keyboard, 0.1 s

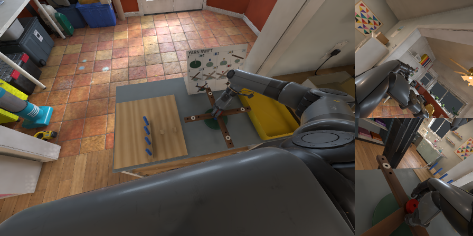R 257 681 408, -2 100 0, -77 -1 -64, 47, tips 17 14 124, 26 78 125, 6 78 124, -13 40 67. L -537 5 204, -10 -1 100, 97 24 10, 96, tips 17 13 122, 29 -106 123, 6 -107 125, -18 -107 121. Base. Head -13 62. Camera 778, 0 88 48, 100 0 0

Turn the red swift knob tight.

R> a1 w1 q1 x8 thumb 0 1 0 index 0 -1 0 middle 0 -1 0
